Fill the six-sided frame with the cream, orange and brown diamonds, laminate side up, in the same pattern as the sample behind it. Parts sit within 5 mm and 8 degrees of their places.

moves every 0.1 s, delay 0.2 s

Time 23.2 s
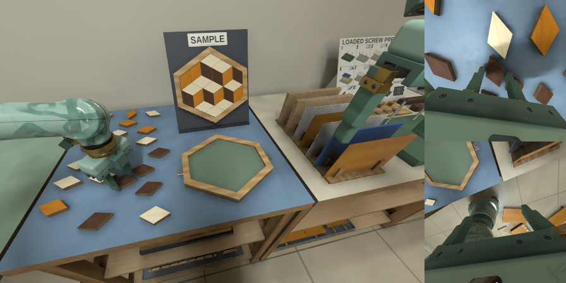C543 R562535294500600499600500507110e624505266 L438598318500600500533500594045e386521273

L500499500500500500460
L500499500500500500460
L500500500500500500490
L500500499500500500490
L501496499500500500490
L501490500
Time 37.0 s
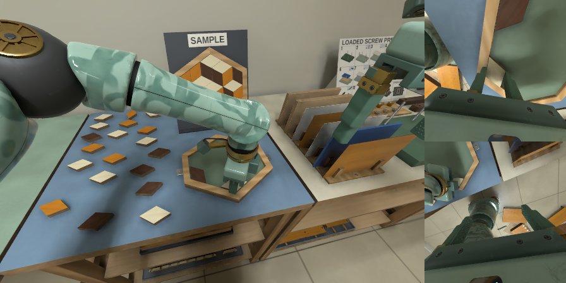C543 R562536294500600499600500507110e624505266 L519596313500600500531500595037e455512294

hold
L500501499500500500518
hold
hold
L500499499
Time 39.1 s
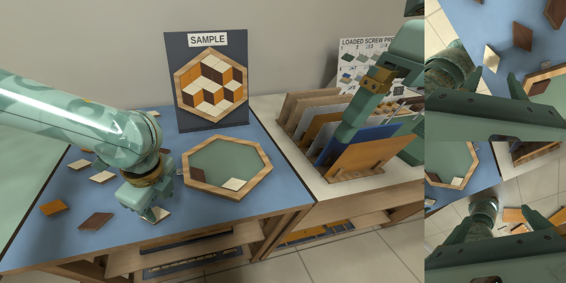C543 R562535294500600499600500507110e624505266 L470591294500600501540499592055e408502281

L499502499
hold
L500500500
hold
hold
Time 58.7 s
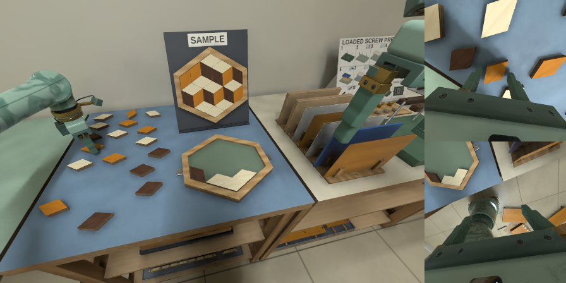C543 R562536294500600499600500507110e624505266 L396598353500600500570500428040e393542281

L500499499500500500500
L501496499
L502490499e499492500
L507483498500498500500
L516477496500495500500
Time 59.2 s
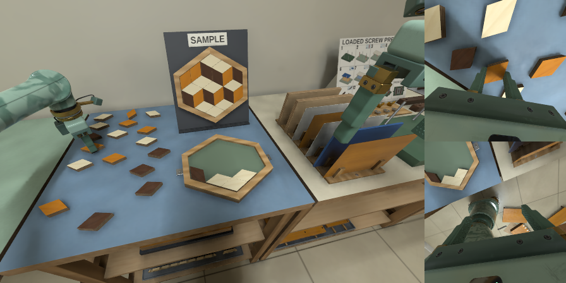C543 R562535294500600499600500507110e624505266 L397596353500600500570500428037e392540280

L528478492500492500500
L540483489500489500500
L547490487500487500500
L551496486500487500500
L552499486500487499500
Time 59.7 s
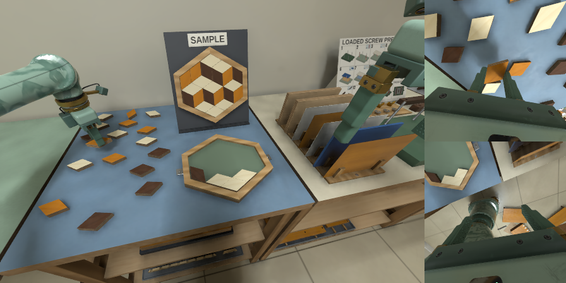C543 R562535294500600499600500507110e624505266 L414587349499600501581501441037e391534279

L552499486500486499500
L552500486500486500500
L552500486500486500500e517487511
L551499487500486499500e519489512
L551499486500486499500e522490513
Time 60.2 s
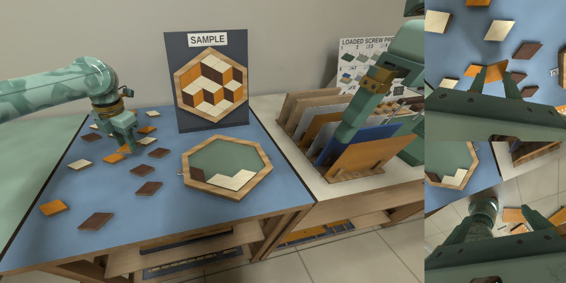C543 R562535294500600499600500507110e624505266 L442587341499600500593501464037e397529284

L551500486500486500500e526490514
L551498487500486500500
L551499486500486499500
L550499487501486499500
L551499486501486500500
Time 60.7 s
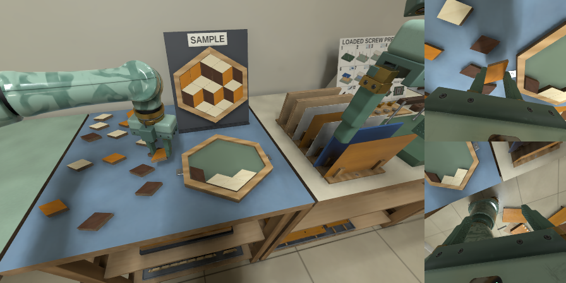C543 R562535294500600499600500507110e624505266 L467587334499600500599501487037e408525290

L552499486501486500500
L547500488500488499500
L539502489500490499500
L530503492501492499500
L520503494501494500500
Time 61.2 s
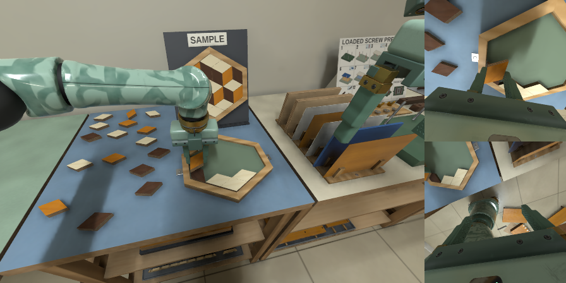C543 R562535294500600499600500507110e624505266 L496587327500600500599500514037e431520296

L512503497500497500500
L505502499500499500500
L501501499
L500500499
hold
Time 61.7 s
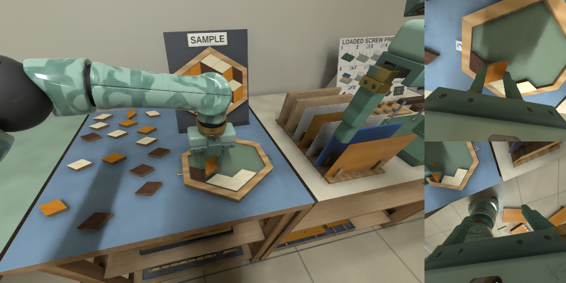C543 R562535294500600499600500507110e624505266 L502589325500600500598500520037e437520297

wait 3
L499503499500499500500
L499507500
L500509500
L501508499
L500507498
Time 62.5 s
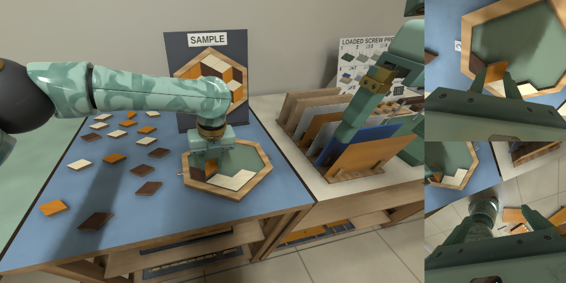C543 R562535294500600499600500507110e624505266 L502592325500600500598500520037e437522297

L499506497
L498503495
L499500494
hold
L500500499
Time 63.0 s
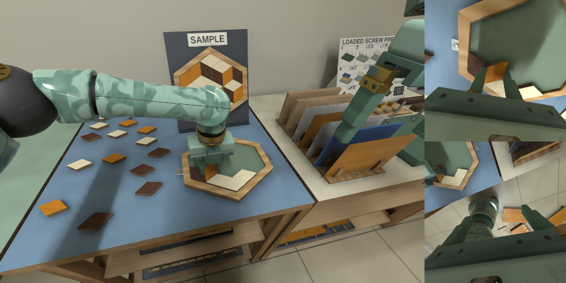C543 R562535294500600499600500507110e624505266 L501594324500600500598500521037e436523297

hold
hold
L500499499
hold
L500499499500500500518
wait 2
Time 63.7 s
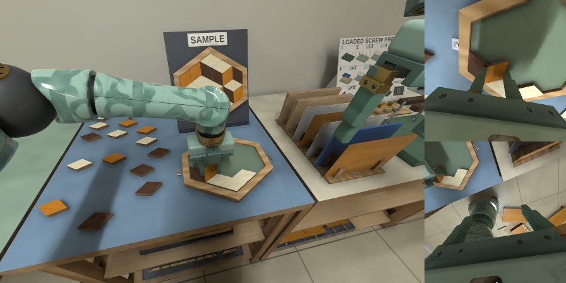C543 R562535294500600499600500507110e624505266 L501595323500600500598500520045e436523297

hold
L499499500
L496494500500499500500
L491488500500497500500
L480486501500494500500
L468487503500491500500
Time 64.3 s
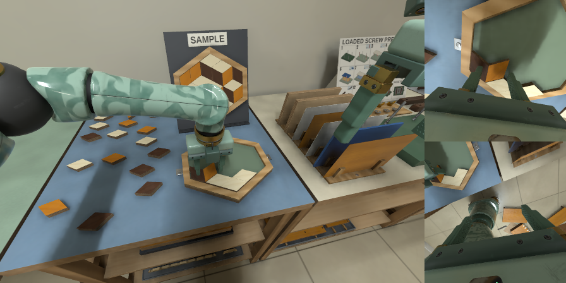C543 R562535294500600499600500507110e624505266 L500592324500600500597500522055e434521297

L456492504500489500500
L448496504500486500500
L445498504500485500500
L445499505500485500500
L444500505499485500500
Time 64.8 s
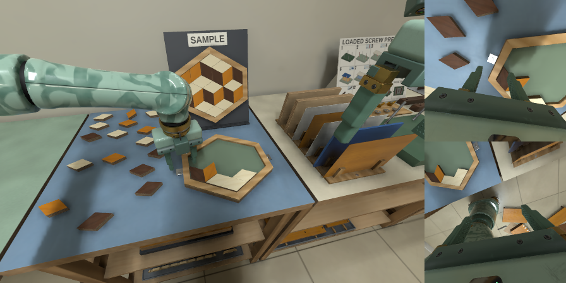C543 R562535294500600499600500507110e624505266 L476588326500600501590499544055e414517291

L445500505499485501500
L444500505500485501500
L445499504500485501500
L445499504500485500500
L445499505500485500500
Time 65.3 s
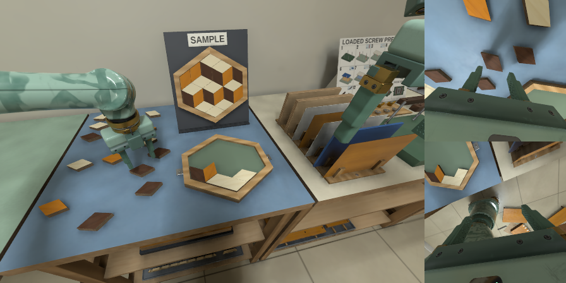C543 R562535294500600499600500507110e624505266 L445588329500600500574500567055e395518280

L444500505500485501500
L445500505500485501500
L445500505500485501500
L447501505500486501500
L454504504500488501500
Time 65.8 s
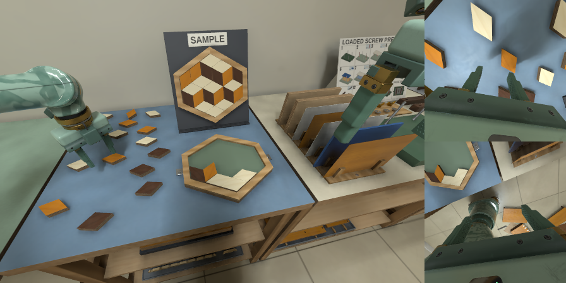C543 R562535294500600499600500507110e624505266 L415588332500600500552500586055e382521269

L463508502500490501500
L475510501500493500500
L486509501501496500500
L494506501
L498503500
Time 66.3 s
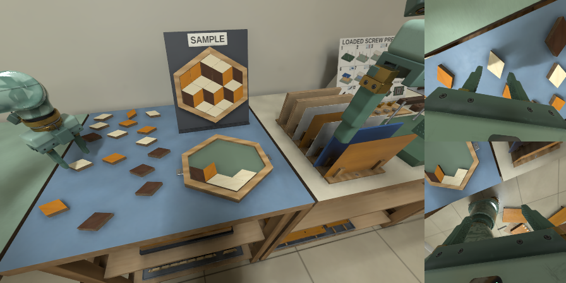C543 R562535294500600499600500507110e624505266 L397593334500600500537500593055e379525265

hold
hold
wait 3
L501505500
L501510500
L501511500
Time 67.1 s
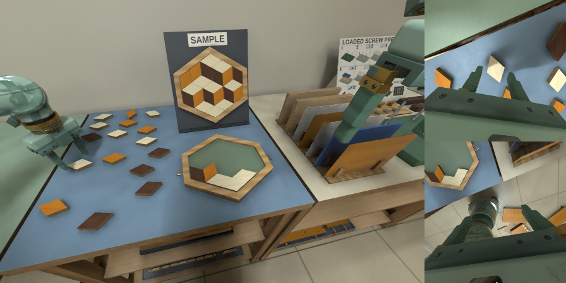C543 R562535294500600499600500507110e624505266 L396594334500600501537499593055e379525265

L501508500
L500504500
hold
hold
hold
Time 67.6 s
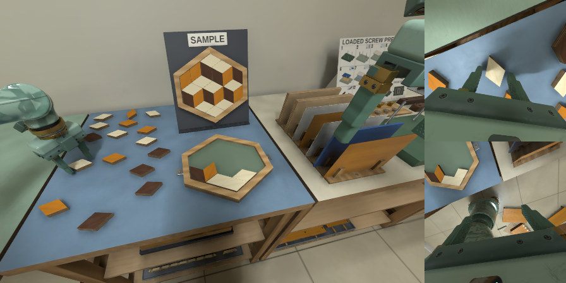C543 R562535294500600499600500507110e624505266 L397598334500600500537500593055e379527266

L500499499500500500460
L500499499500500500460
L500499500500500500460
L500499500500500500490
L501496499500500500490
L502490499500500500490
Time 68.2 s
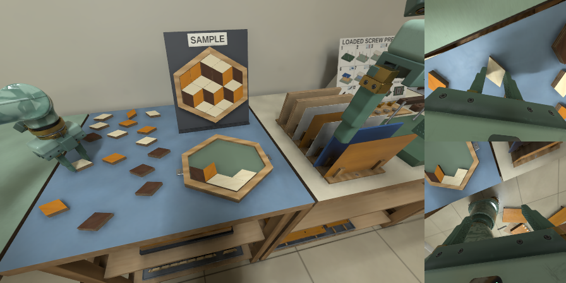C543 R562535294500600499600500507110e624505266 L397598334500600500537500593037e379527266

L508482499
L517476500
L529477500
L542482499500499500500
L550489498e516485515
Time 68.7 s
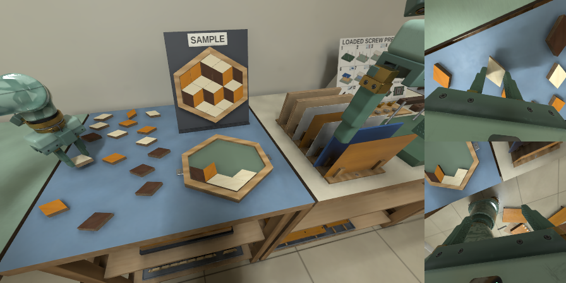C543 R562535294500600499600500507110e624505266 L400591334500600500537500593037e380524266

L553495498500499500500
L553499499500499500500
L553500499
L554500498500499499500
L554499498
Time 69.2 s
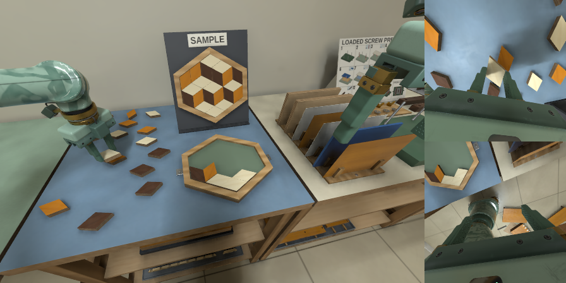C543 R562536294500600499600500507110e624505266 L430587334499600500535500594037e391516276

L553499498500499500500
L553499499
L553499499501499499500
L554499499501499499500
L553499498
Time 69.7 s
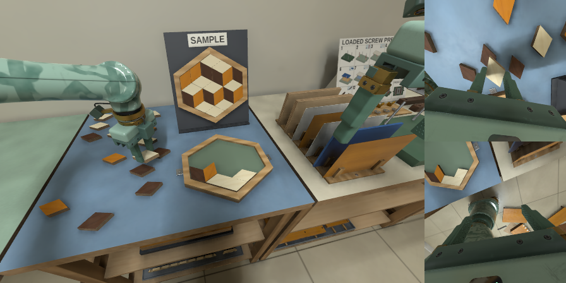C543 R562536294500600499600500507110e624505266 L459587333499600499533501594037e409513287

L554499498500499500500
L549501499
L542503499
L531505499501499499500
L520506499
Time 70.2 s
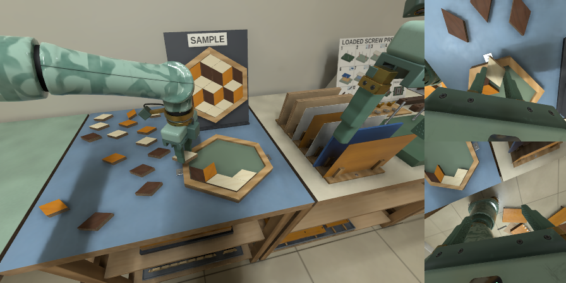C543 R562536294500600499600500507110e624505266 L487587332499600499532501595037e431513294

L511505500
L504503500
L501501499
L500500499
hold
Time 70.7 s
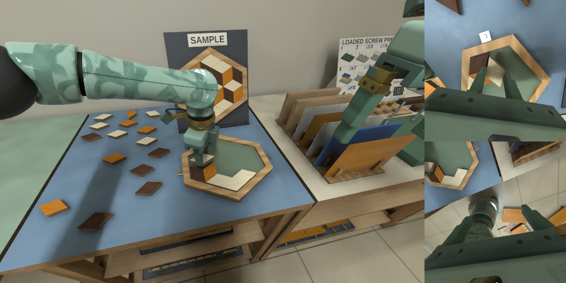C543 R562536294500600499600500507110e624505266 L496590332500600500531500595037e436515295

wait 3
L499503500
L498506500500501500500
L499508500
L500507499
L500506499
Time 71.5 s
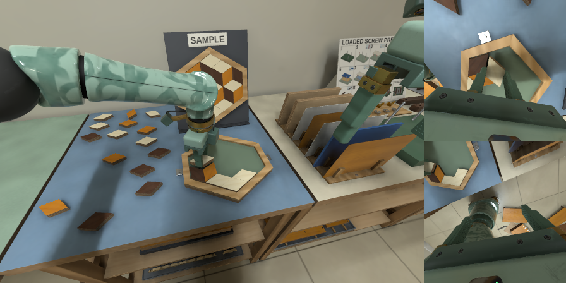C543 R562536294500600499600500507110e624505266 L495592332500600500532500595037e436517296

L500505498
L500503496
L500501495
hold
L499499499
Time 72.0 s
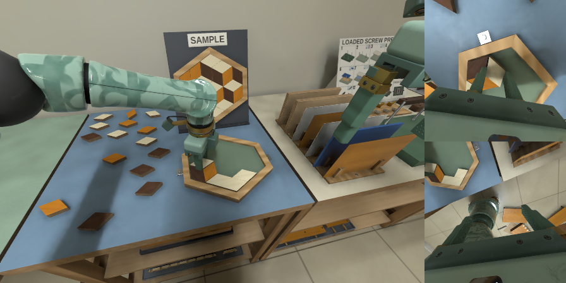C543 R562536294500600499600500507110e624505266 L495595331500600500532500595037e436518296

hold
hold
L500500499
hold
hold
L500499499500500500518
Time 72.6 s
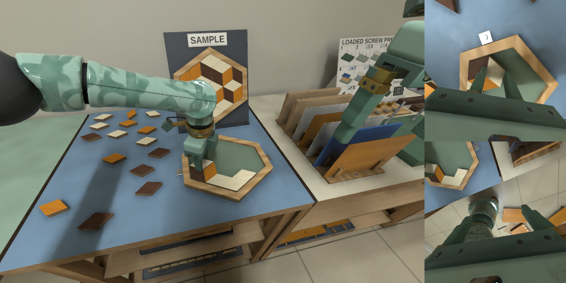C543 R562536294500600499600500507110e624505266 L495595331500600500532500595037e436517296

hold
hold
hold
L499498500
L497494500
L493489499
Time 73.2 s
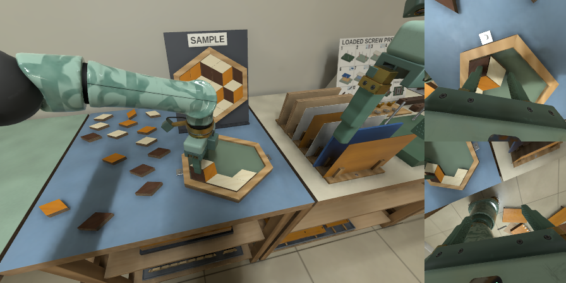C543 R562536294500600499600500507110e624505266 L495595331500600500532500595055e435517296

L483487498
L472488498500501500500
L462491498
L456495498500501500500
L454498497
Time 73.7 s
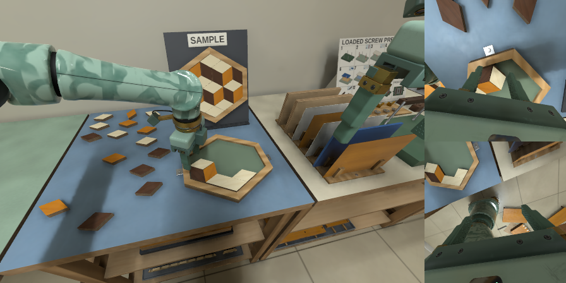C543 R562536294500600499600500507110e624505266 L483589330500600500532500595055e424513293

L453499497499501501500
L453501497499502501500
L455503497
L462505497500501500500
L470507498
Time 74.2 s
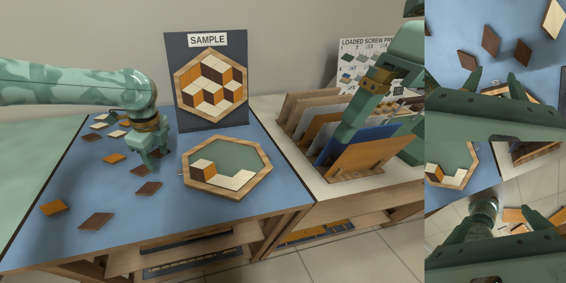C543 R562536294500600499600500507110e624505266 L458589329500600500535500594055e404514285

L480509499
L489508499
L495506499
hold
hold
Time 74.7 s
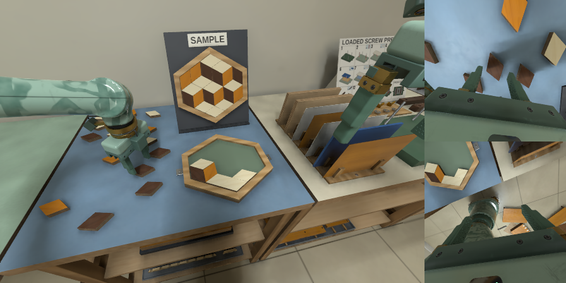C543 R562536294500600499600500507110e624505266 L448593329500600500535500594055e397517282

L501500500
hold
hold
hold
L500505499500501500500
L501510498
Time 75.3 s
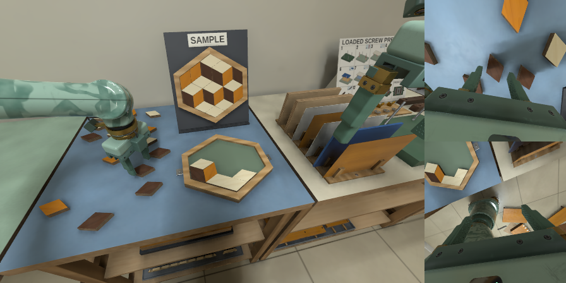C543 R562536294500600499600500507110e624505266 L448594329500600500535500594055e397518282

L501511499
L500509499
hold
L500501500
hold
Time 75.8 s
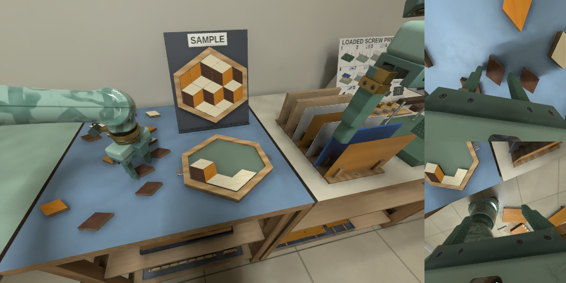C543 R562536294500600499600500507110e624505266 L448599329500600500536500593055e398520283

hold
L500499499500500500460
L500499499500500500460
L500499500500500500460
L500499500500500500490
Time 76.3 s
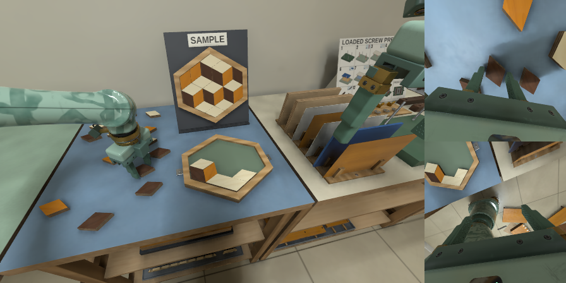C543 R562536294500600499600500507110e624505266 L448599329500600500536500593037e398520283

L500498499500500500490
L501493499500501500490
L503487500
L509479500500504500500
L517475499500508500500
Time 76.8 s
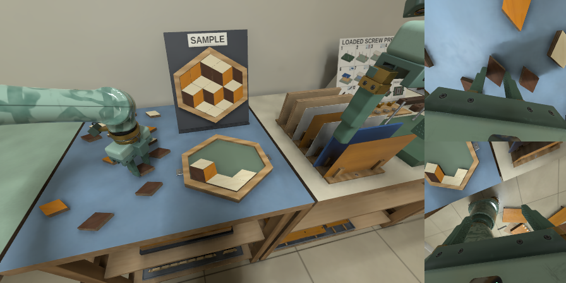C543 R562536294500600499600500507110e624505266 L449596329500600500537500593037e398519282

L527478498500512500500
L535485499500515500500
L538493499500517500500
L539498499500518500500
L538500499500517500500
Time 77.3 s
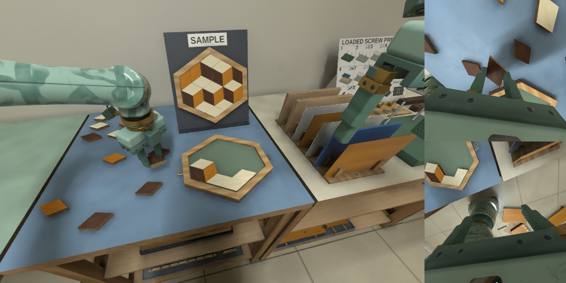C543 R562536294500600499600500507110e624505266 L464587328500600500558500582037e407514287

L538499499500517499500
L539499498500517499500
L538500498500517500500
L538499499500518500500
L538499499500517500500
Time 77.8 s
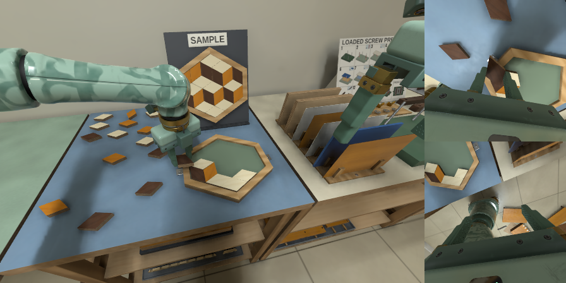C543 R562536294500600499600500507110e624505266 L485587328499600500581501558037e423516294

L538500498500517499500
L538500498500517499500
L533502499501515500500
L527503499501512500500
L519505499500509499500
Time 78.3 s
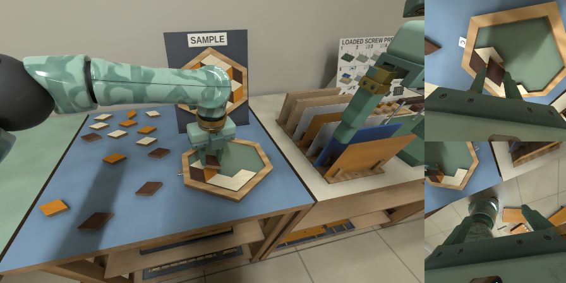C543 R562536294500600499600500507110e624505266 L505587327499600500595501530037e441521297

L512505499500506499500
L506504500
hold
L500500499
L500500499
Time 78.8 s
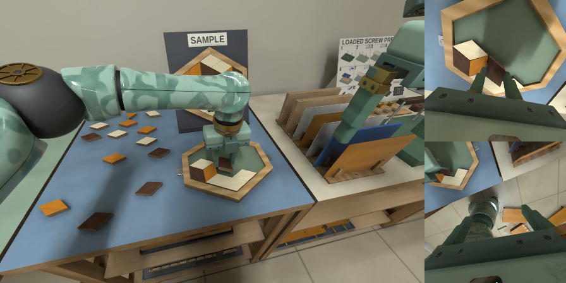C543 R562536294500600499600500507110e624505266 L512589327500600500598500521037e446524297

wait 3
L499503499
L499507499
L500508500
L500508499
L500507498
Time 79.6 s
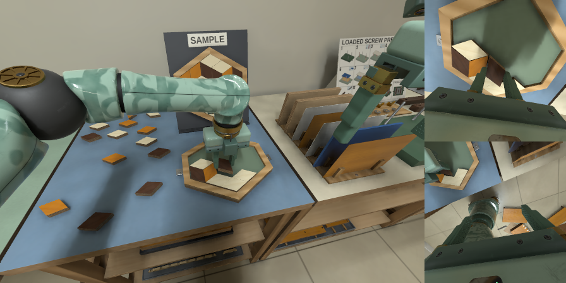C543 R562536294500600499600500507110e624505266 L511591327500600500598500521037e446525298

L499505497
L498503496
L498501495
L499499496
L500499499
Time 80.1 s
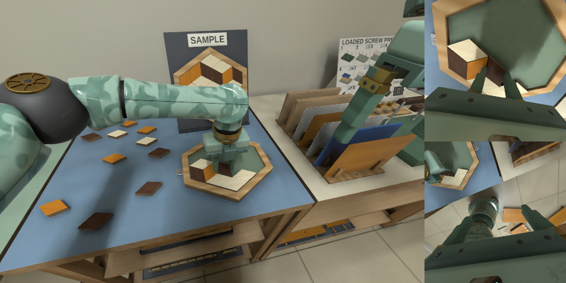C543 R562536294500600499600500507110e624505266 L511595326500600500598500521037e445526298

hold
hold
L500499499500500500518
hold
hold
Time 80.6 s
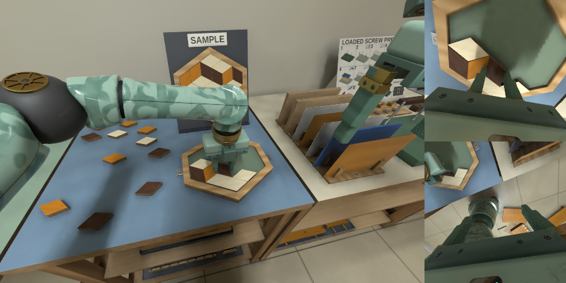C543 R562536294500600499600500507110e624505266 L511595325500600500598500521037e445526298

hold
L499498499
L496494499500501500500
L490489498500503500500
L480487495500507500500
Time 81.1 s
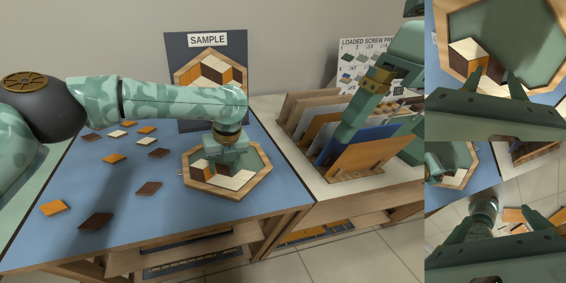C543 R562536294500600499600500507110e624505266 L511594325500600500598500521055e445526298

L469488492500511500500
L458492489500514500500
L451496487499516501500
L448499487499517501500
L447500487499518500500
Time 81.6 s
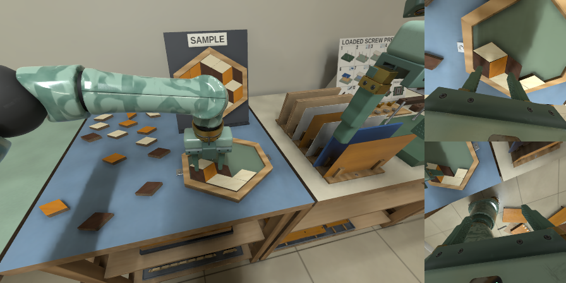C543 R562536294500600499600500507110e624505266 L495589322500600501600500502055e425523295

L447500486499518500500
L447500486499518501500
L447500487499517501500
L447500487499517500500
L447500486499518500500
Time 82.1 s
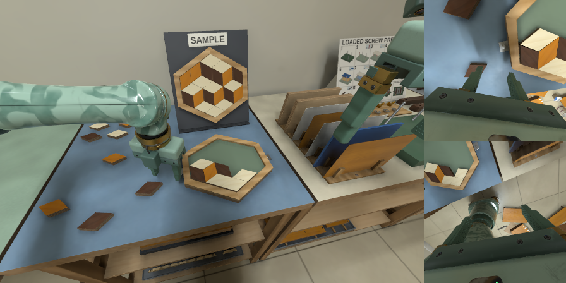C543 R562536294500600499600500507110e624505266 L466589315500600501595500469055e398526284

L448500486499518501500
L448499487499518501500
L448500487499517500500
L447500486499517500500
L446500487500518501500
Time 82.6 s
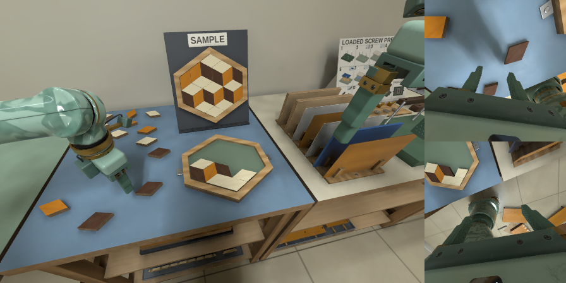C543 R562536294500600499600500507110e624505266 L438589308501600500580500440055e377531263

L447501487500518501500
L449502487499517500500
L456505489499515500500
L466507491500511501500
L477509494500507501500
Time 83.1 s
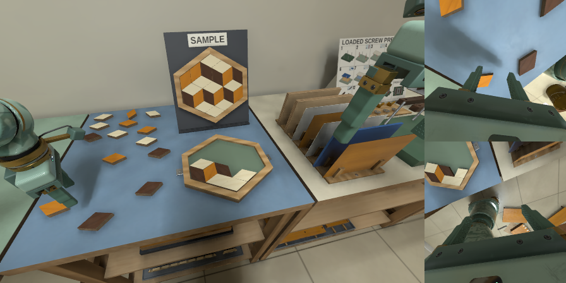C543 R562536294500600499600500507110e624505266 L410589301501600500556499417055e367535241

L487508497500504500500
L494506498500502500500
hold
L500501500
hold
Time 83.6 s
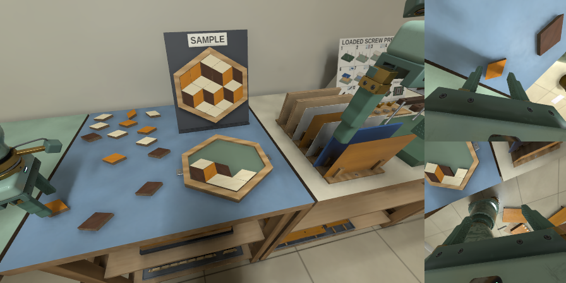C543 R562536294500600499600500507110e624505266 L401594299501600500548500412055e365537236

hold
hold
hold
L499504498
L498509497
L499511498
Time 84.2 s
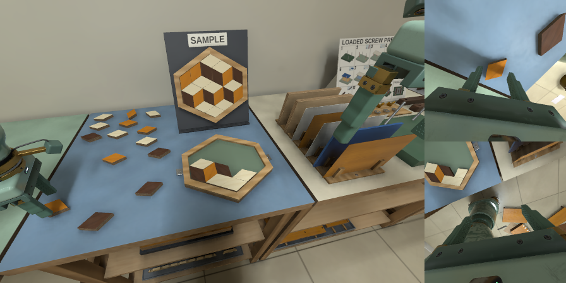C543 R562536294500600499600500507110e624505266 L400595299500600500548500412055e365537236

L500508499
L500504499
hold
hold
L500500500
